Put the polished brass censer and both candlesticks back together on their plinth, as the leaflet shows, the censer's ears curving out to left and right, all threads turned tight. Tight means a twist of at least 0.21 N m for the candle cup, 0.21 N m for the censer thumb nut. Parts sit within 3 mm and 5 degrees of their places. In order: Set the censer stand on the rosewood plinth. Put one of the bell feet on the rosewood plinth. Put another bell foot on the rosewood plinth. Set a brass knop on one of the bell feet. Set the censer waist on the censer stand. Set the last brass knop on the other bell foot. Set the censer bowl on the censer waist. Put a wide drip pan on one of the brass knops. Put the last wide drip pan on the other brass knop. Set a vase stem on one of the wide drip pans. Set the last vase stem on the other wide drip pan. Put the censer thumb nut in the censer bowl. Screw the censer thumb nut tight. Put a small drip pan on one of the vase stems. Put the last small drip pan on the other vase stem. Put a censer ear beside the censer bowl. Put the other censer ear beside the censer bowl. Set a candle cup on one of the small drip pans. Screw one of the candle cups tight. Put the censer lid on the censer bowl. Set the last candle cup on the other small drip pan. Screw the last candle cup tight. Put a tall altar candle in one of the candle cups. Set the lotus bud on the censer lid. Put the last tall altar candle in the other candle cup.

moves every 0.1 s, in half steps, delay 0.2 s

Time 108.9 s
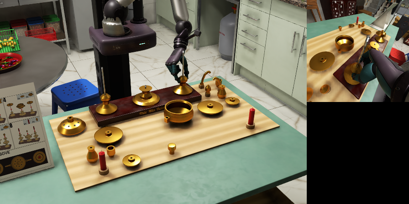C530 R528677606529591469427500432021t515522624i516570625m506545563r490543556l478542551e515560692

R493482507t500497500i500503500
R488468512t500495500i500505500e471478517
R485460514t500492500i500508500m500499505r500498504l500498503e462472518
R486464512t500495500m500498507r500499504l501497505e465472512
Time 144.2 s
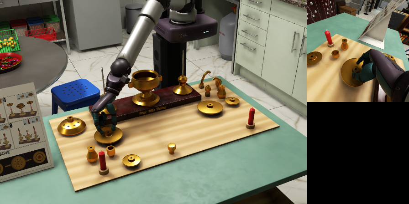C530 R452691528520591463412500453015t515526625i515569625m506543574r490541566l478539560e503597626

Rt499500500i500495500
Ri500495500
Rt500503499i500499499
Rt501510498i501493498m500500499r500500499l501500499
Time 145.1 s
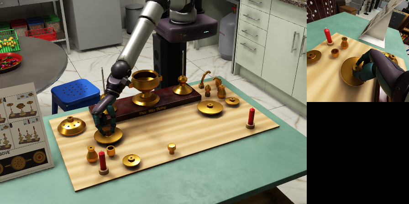C530 R452692528520591463412500453008t515530625i515563625m506543571r490540563l479539557e503597626

Rm500500497r500500497l500500498
Rm500500497r500500497l500500498
hold
Rm500500497r500501498l500501498
hold
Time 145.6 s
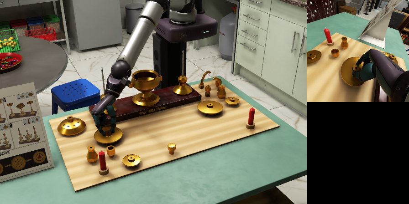C530 R452692528520591463412500453009t515530624i515564625m506544566r491540559l479540554e503597626

hold
R502498502498502500500t500504499i500496499
Rt500499500i500499500m500500501r500499501l500499501
Rt500498500i500502500
Rt500496500i500504500
hold
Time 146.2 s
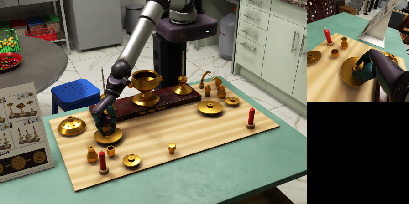C530 R452692528520591463411500454010t515529624i515565625m506544565r491541559l479540553e503597626

Rt500497500
hold
R500498502t500498500
hold
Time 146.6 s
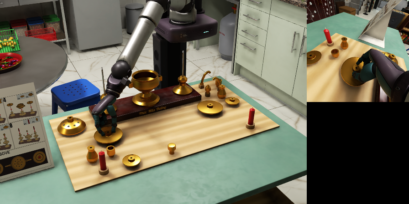C530 R452692528520591463411500454016t515525624i515568625m506544565r491540559l479539554e503597626

Rt500505500i500495500m500500509r499500507l500500506
Rt500505500
Ri500495500
Ri501495500
Rt500504499i501495499
Rt500511497i501490497m500500498r500500498l501500498
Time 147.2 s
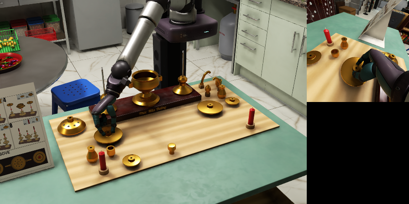C530 R452692528520591463411500454011t515528625i515564626m506543574r490540566l478539560e503597626

Rt501517495i502484494m500500497r500500497
Rt501517495l501500497
R502498502t501512497i502489497m500500497r500500497l501500497
Rt501508498i501493498m500500497r500500497
Rm500500497l500500498
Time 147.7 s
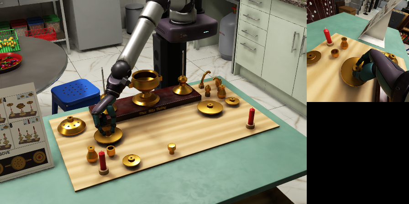C530 R452692528520591463411500454008t515530624i515562625m506544572r490540564l479539557e503597626

Rm500500497r500500497l500500498
Rm500500497l500500498
hold
Rm500500497r500501498l500501498
hold
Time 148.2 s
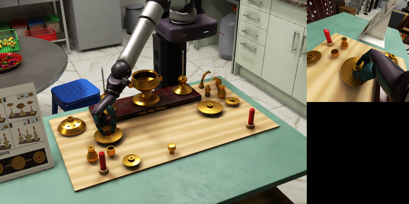C530 R452692528520591463411500454009t515530624i515563625m507544566r490540559l479540553e503597626

hold
hold
Rm500501499r500502499l500501499
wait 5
Rt500504499i500496499
Rt500501500i500499500
R502498502500502500500t500498500i500502500
Rt500496500i500504500
hold
R502498502t500497500
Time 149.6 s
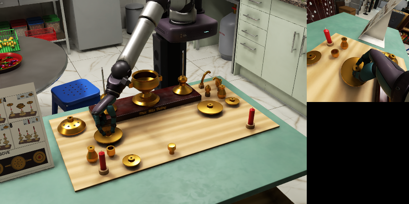C530 R452692528520591462411500454012t515528624i515565626m507545564r490542557l478541551e503597626

Rt500498500
Rt500498500
hold
Rt500504500i500495500m499499511r500498509l501498508
hold
Ri500495500
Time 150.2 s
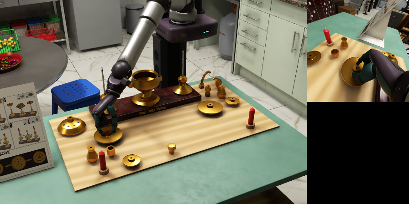C530 R452692528519591463411500454017t515525624i515567625m507545564r490542557l478541551e504597626

Rt500504500i500499500m500500503
Rt499500500i500497499
R502498502t500506499i501491498m500500499r500500499
Rt501512496i502485495m500500497r500500497l500500497
Rt502516495i503482494
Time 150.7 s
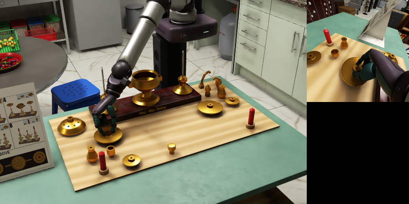C530 R452692528519591462411500454010t515529624i515564626m506543574r490540566l479539559e504597626

Rt501513496i502486495m500500497r500500497l501500497
Rt501509498i502491498m500500497r500500497l501501498
Rt500507498i501493498m500500497l501501498
Rm500500497r500500497l500500498
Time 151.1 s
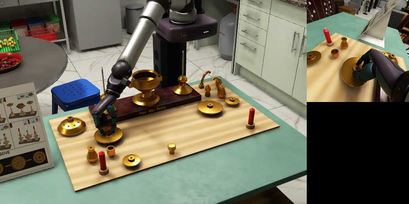C530 R452692528520591463411500454008t515530624i515562625m506544571r490540562l479540556e504597626

Ri501492498m500500497l500500498
Rm500500497r500501497l500500498
hold
Rt501507499m500500497l500501499
hold
Rm500501498r499501499l500501499
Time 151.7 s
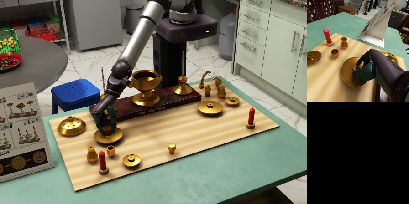C530 R452692528519591463411500455009t515529624i516562626m506544566r490541558l479540553e504597626

hold
hold
R502484502t500504499i500496499
R502470502t500500499i500499500m500499500r501500500
R502460502t500498500i500502500
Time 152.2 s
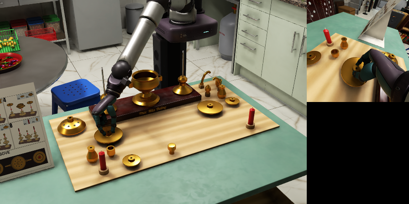C530 R452692528520591463411500454010t515529624i516562626m506545564r490542557l478541552e504597626

R502464502t500495500i500505500
R500478502t500488501i500514500m500499505r500498503l500499504
Rm500500504r499498506l500499503
Rt500493500m500500506
